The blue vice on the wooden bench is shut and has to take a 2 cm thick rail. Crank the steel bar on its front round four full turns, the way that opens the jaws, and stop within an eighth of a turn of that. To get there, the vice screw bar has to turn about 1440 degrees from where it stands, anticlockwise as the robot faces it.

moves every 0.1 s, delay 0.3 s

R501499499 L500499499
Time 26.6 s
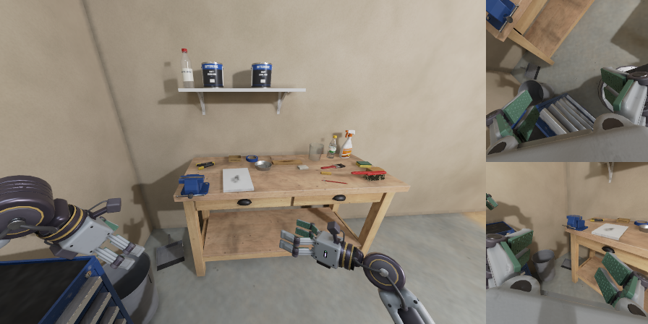C524 R537600348424516563564533569112e600634223 L421587325516590540586508449112e349572233

hold
L501498499
L502499500501500499500
L503500501501501498500
L504500502
L505500504501501498500
L507500505501501497500
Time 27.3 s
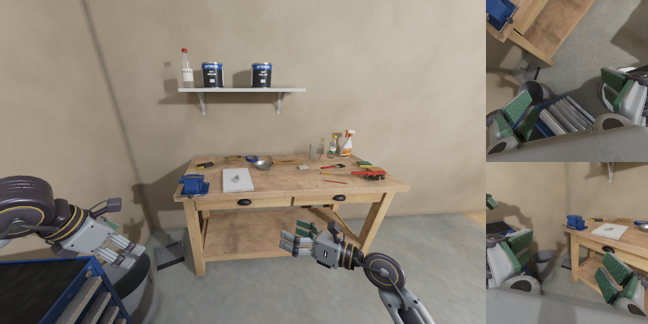C524 R537600348424516563564533569112e600634223 L421587325517590541586507449112e349573233

L508501506501502496500
L508501507502502496500e500502502
L509502508502502495500e500501502
L510501509502502494500e501502504
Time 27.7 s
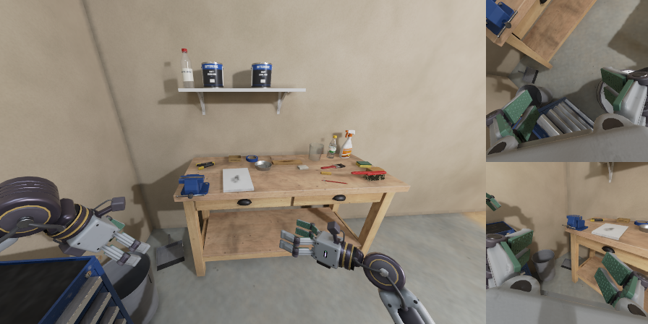C524 R537600348424516563564533569112e600634223 L424588328522588541585504447112e349573234

L511501510503502494500e501502504
L512502511503502494500e501503505
L513503511503503494500e502503507
L513502512503503493500e501504505
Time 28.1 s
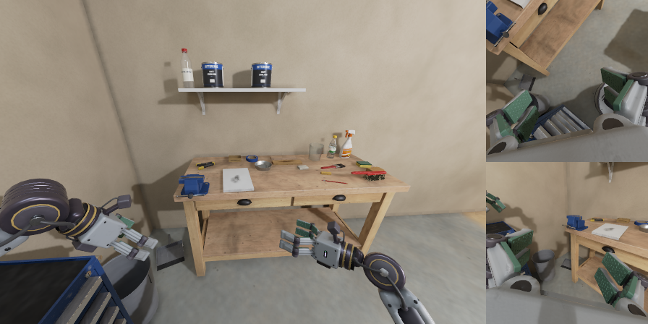C524 R537600348424516563564533569112e600634223 L428589332529586543583499445112e349573235

L513502513504502493500e502504506
L514502514504502493500e501502507
L514502514504502493500e501502507
L514503514504502492500e502502507
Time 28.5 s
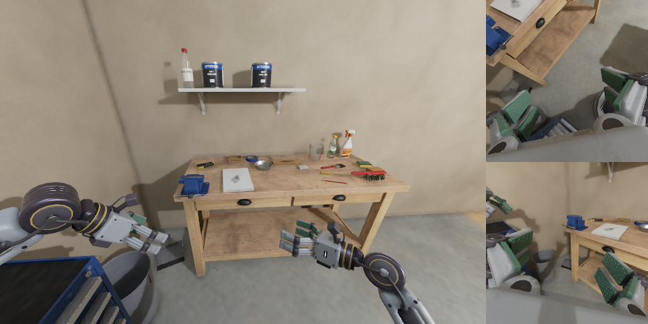C524 R537600348424516563564533569112e600634222 L434591338540580545581493441112e350575238

L514503515504502492500e502501508
L513503516505502493500e502502508
L513503516505501493500e501502507
L513503516505501492500e502502508
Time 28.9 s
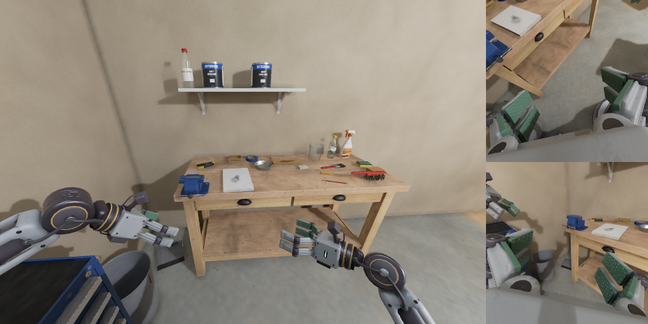C524 R537600348424516563564533569112e600634222 L440593345551572548577487438112e350575241

L513504516505501492500e502502509
L512504516505500493500e502501509
L511504516506500494500e502500509
L510504515506500494500e502499509
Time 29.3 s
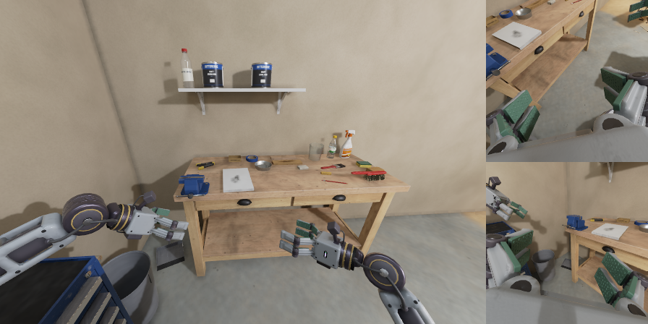C524 R537600347424516563564533569112e600634222 L446595353559562551574482435112e351576245

L509506515506500493500e502500509
L508506516506499494500e502500509
L506506516506499495500e503498511
L506505515506499495500e502497510
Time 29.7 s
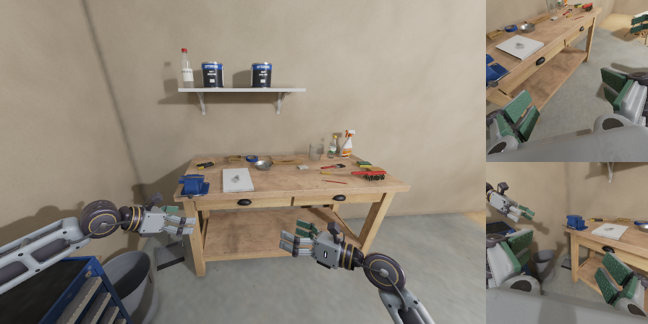C524 R537600347424516563564533569112e600633222 L450598360564553555573481434112e352575247

L504507514506498495500e502499509
L502507513506498496500e503500509
L501507513506498497500e503498510
L500506513506498497500e503496511
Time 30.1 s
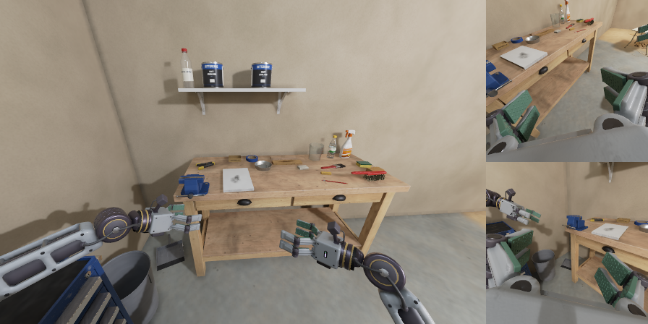C524 R537600347424516563564533569112e600634222 L453601368568541561572481433112e353574252

L498507512506497497500e502497508
L497507512506497498500e502497508
L496507511506497499500e502495509
L494507511506497499500e502496508
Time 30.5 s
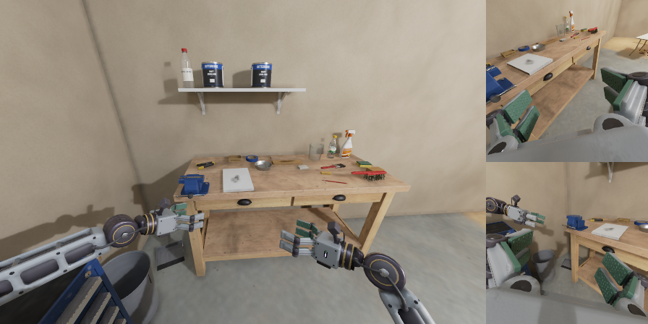C524 R537600347424516563564533569112e600633222 L453605373568534566573483434112e353573255

L494506509507497499500e501496509
L492506509506497500500e501495509
L491505508506497500500e501496507
L490506507506497500500e502496507
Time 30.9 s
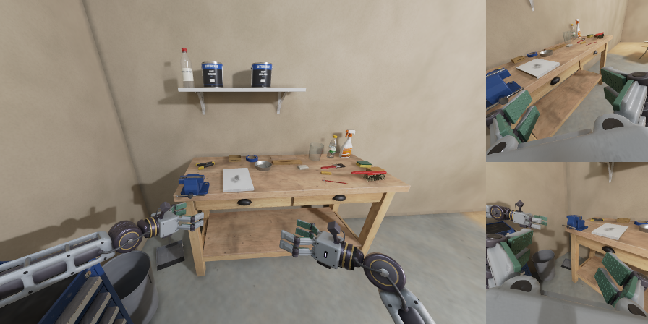C524 R537600347424516563564533569112e600634222 L450609379565524572576488436112e354571259

L490505507506497500500e502496507
L490503507506497501500e502495507
L490503505505497501500e502496506
L489503504505497501500e502495506
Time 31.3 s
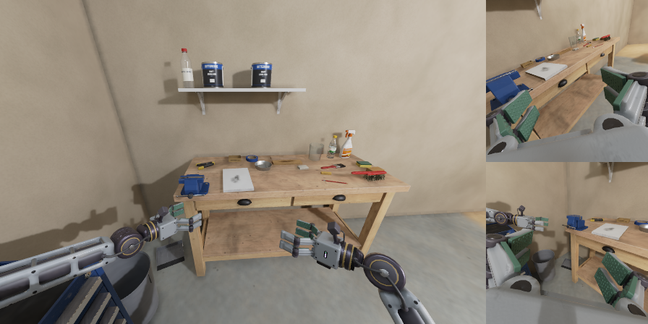C524 R537600347424516563564533569112e600633222 L447612383562519576578493438112e355569261

L489502504505498501500e502495506
L490501504505498501500e501496504
L490502503504498501500e502495506
L491501502504498501500e501497503
